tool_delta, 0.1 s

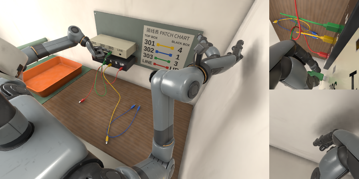R 273 151 398, 23 -26 94, 97 12 -20, 96, tips 17 -13 122, 29 106 123, 6 107 125, -18 107 121. L -153 398 772, 98 7 19, -6 -80 60, 0, tips 12 -37 123, 24 -56 125, 6 -45 64, -14 -43 57. Base. Camera 733, 3 68 73, 100 -5 0

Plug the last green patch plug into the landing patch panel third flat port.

R499501501t500500500 L502502504500500500501t510468484i497537477m500500498r500500499 B500500500
